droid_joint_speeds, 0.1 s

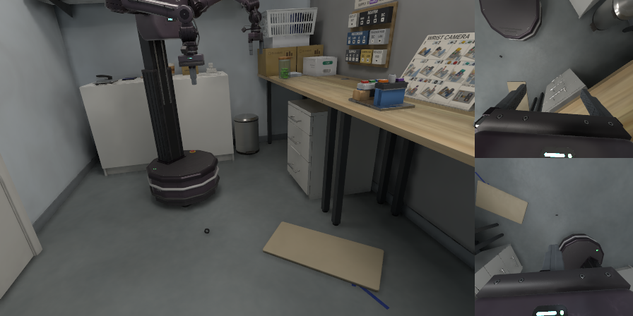R joints 82 50 -98 90 -76 -5 6, 496 -267 881, 0 1 -100, -83 -56 0, 0. L joints -30 115 12 108 -64 15 121, 410 423 975, 0 0 -100, 0 100 0, 110. Torso joints 768. Base. Camera 1434 -1193 1027, -56 73 -39, 81 59 -6

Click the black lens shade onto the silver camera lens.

[0.00, 0.00, 0.00, 0.00, 0.00, 0.00, 0.00, 1.00, 0.00, 0.00, 0.00, 0.00, 0.00, 0.00, 0.00, 0.00, 0.000, -0.070, 0.027, -0.18]
